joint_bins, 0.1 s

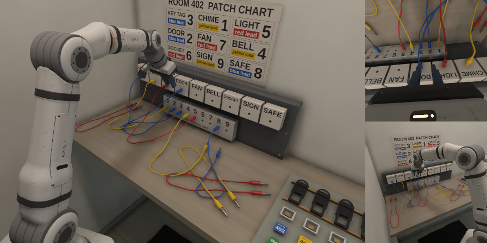R joints 5 20 84 -11 48 22, 700 -91 204, 47 -19 -87, 38 93 0, 26. Torso joints 361. Camera -184 -403 608, 81 23 -53, 29 -96 2

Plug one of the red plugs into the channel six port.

119 129 128 123 131 141 59 128
